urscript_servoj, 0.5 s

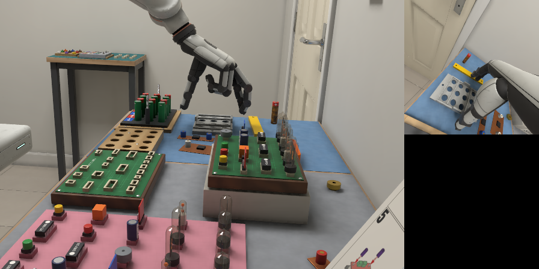R joints -17 19 98 -29 33 23, 709 180 64, 1 0 -100, 100 1 1, 136, tips 21 -14 176, 34 146 178, 9 146 178, -14 57 94, -30 55 85. Torso joints 366. Base. Camera 769 -942 338, -8 95 -31, 100 9 4
servoj([-0.2943, 0.3346, 1.7099, -0.5079, 0.5691, 0.4077])
rq_move(0)
set_thumb([0.021, -0.014, 0.176])
set_index([0.034, 0.146, 0.178])
set_middle([0.009, 0.146, 0.178])
set_ring([-0.014, 0.057, 0.094])
set_little([-0.030, 0.055, 0.085])
set_torso([0.366])
set_base([0.000, 0.000, 0.0000])

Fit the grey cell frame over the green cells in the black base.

servoj([-0.3125, 0.3527, 1.7049, -0.5231, 0.5611, 0.4307])
rq_move(28)
set_thumb([0.021, -0.004, 0.177])
set_index([0.033, 0.138, 0.178])
set_middle([0.009, 0.139, 0.178])
set_little([-0.030, 0.055, 0.084])
set_base([0.000, 0.000, 0.0002])
